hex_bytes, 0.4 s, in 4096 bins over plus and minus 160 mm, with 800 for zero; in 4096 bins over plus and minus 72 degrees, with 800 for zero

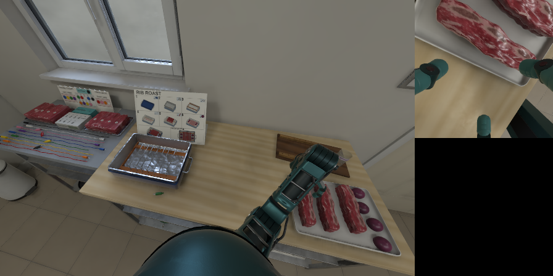R 374 581 267, 18 96 -20, -23 -16 -96, 90, tips 0 -54 152, 46 27 152, -46 27 152. Base. Head 0 47. Camera 699, 0 73 68, 100 0 0

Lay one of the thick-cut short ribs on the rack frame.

B0A8A68D684D5F9AC562F800800800800800800800800800800800800800800
